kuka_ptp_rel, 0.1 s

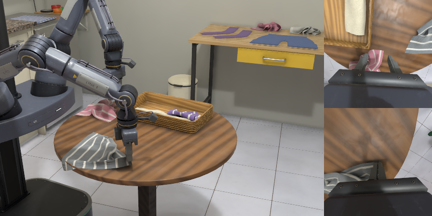R joints -5 67 7 56 -30 63 -17, 630 -110 37, 0 0 -100, 64 -77 0, 2. L joints 1 22 9 120 -34 45 32, 380 191 121, 1 -1 -100, 0 -100 1, 57. Torso joints 440. Camera 1275 -1134 731, -42 82 -39, 89 45 0

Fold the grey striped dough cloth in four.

R: PTP_REL {A1 0.08, A2 0.15, A3 -0.04, A4 0.05, A5 -0.05, A6 -0.23, A7 0.01}
R: GRIP(19.0)
L: PTP_REL {A1 -0.23, A2 1.27, A3 1.48, A4 -0.02, A5 -1.26, A6 -0.15, A7 2.81}
